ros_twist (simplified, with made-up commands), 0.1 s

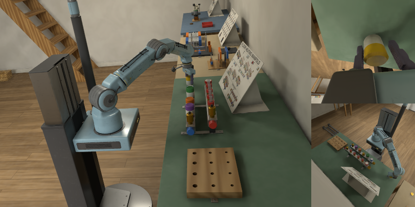R 466 550 846, -1 0 -100, 49 -87 -1, 54. Base. Camera 536 -1285 1591, -15 89 -44, 99 11 -11

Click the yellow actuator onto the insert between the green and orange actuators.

twist: {linear: {x: 0.000, y: 0.000, z: 0.000}, angular: {x: 0.00, y: 0.00, z: 0.00}}
gripper: {position: 0.014}
cmd_vel: {linear: {x: 0.000, y: 0.000}, angular: {z: 0.00}}
